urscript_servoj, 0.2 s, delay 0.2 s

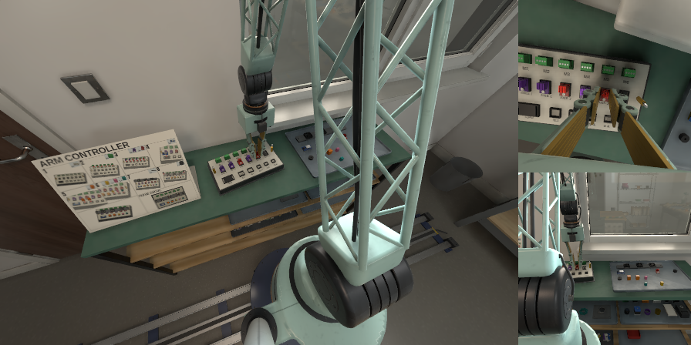R joints -3 28 133 -2 19 -3, 571 26 892, 1 -1 -100, 14 -99 1, 21. Torso joints 76. Base. Camera 49 187 1495, 55 -18 -82, -31 -95 0
servoj([-0.0554, 0.4829, 2.3224, -0.0320, 0.3306, -0.0596])
rq_move(225)
set_torso([0.076])
set_base([0.000, 0.000, 0.0000])

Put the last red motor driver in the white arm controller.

servoj([-0.0204, 0.4040, 2.2976, -0.0241, 0.4341, -0.1029])
rq_move(217)
set_base([0.000, 0.000, -0.0001])
